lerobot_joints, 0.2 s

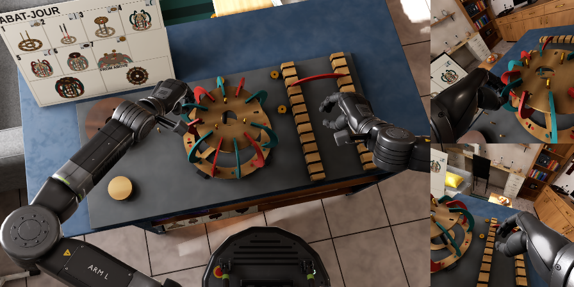R joints 99 45 -104 124 44 -59 102, 470 -75 221, 13 35 -93, 99 -2 13, 16, tips 15 31 124, 24 62 126, 6 62 126, -10 40 66, -21 39 60. L joints 107 65 -123 101 96 -25 15, 518 272 164, 4 -26 -96, -93 34 -13, 0, tips 15 -38 124, 24 -54 125, 6 -53 125, -10 -43 56, -22 -42 51. Torso joints 323. Base. Camera 138 190 1165, 27 1 -96, 0 -100 -1
{"right_j1.pos": 99.5, "right_j2.pos": 45.3, "right_j3.pos": -103.5, "right_j4.pos": 124.0, "right_j5.pos": 43.7, "right_j6.pos": -59.3, "right_j7.pos": 101.9, "right_grip.pos": 16, "right_thumb_x.pos": 14.7, "right_thumb_y.pos": 31.4, "right_thumb_z.pos": 124.3, "right_index_x.pos": 24.1, "right_index_y.pos": 62.0, "right_index_z.pos": 125.7, "right_middle_x.pos": 6.0, "right_middle_y.pos": 62.2, "right_middle_z.pos": 125.6, "right_ring_x.pos": -9.9, "right_ring_y.pos": 40.0, "right_ring_z.pos": 65.6, "right_little_x.pos": -21.2, "right_little_y.pos": 38.8, "right_little_z.pos": 59.5, "left_j1.pos": 106.8, "left_j2.pos": 64.9, "left_j3.pos": -122.7, "left_j4.pos": 100.7, "left_j5.pos": 96.1, "left_j6.pos": -24.5, "left_j7.pos": 15.1, "left_grip.pos": 0, "left_thumb_x.pos": 14.8, "left_thumb_y.pos": -38.4, "left_thumb_z.pos": 124.1, "left_index_x.pos": 23.8, "left_index_y.pos": -54.0, "left_index_z.pos": 125.3, "left_middle_x.pos": 6.2, "left_middle_y.pos": -52.7, "left_middle_z.pos": 125.5, "left_ring_x.pos": -10.0, "left_ring_y.pos": -43.0, "left_ring_z.pos": 55.8, "left_little_x.pos": -21.9, "left_little_y.pos": -41.8, "left_little_z.pos": 50.7, "t1.pos": 323.3, "forward.pos": 0.0, "left.pos": 0.0, "turn_left.pos": 0.0}

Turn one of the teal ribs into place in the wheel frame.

{"right_j1.pos": 99.5, "right_j2.pos": 45.3, "right_j3.pos": -103.5, "right_j4.pos": 124.0, "right_j5.pos": 43.7, "right_j6.pos": -59.3, "right_j7.pos": 101.9, "right_grip.pos": 17, "right_thumb_x.pos": 14.7, "right_thumb_y.pos": 30.9, "right_thumb_z.pos": 124.3, "right_index_x.pos": 24.1, "right_index_y.pos": 62.0, "right_index_z.pos": 125.7, "right_middle_x.pos": 6.0, "right_middle_y.pos": 62.2, "right_middle_z.pos": 125.6, "right_ring_x.pos": -10.0, "right_ring_y.pos": 40.0, "right_ring_z.pos": 65.8, "right_little_x.pos": -21.1, "right_little_y.pos": 39.5, "right_little_z.pos": 58.7, "left_j1.pos": 106.3, "left_j2.pos": 64.7, "left_j3.pos": -122.7, "left_j4.pos": 100.5, "left_j5.pos": 95.9, "left_j6.pos": -24.1, "left_j7.pos": 15.2, "left_grip.pos": 0, "left_thumb_x.pos": 15.6, "left_thumb_y.pos": -54.5, "left_thumb_z.pos": 118.1, "left_index_x.pos": 22.1, "left_index_y.pos": -46.9, "left_index_z.pos": 122.4, "left_middle_x.pos": 5.6, "left_middle_y.pos": -43.9, "left_middle_z.pos": 120.6, "left_ring_x.pos": -10.1, "left_ring_y.pos": -43.2, "left_ring_z.pos": 55.7, "left_little_x.pos": -21.1, "left_little_y.pos": -40.9, "left_little_z.pos": 51.4, "t1.pos": 323.3, "forward.pos": 0.0, "left.pos": 0.1, "turn_left.pos": 0.0}
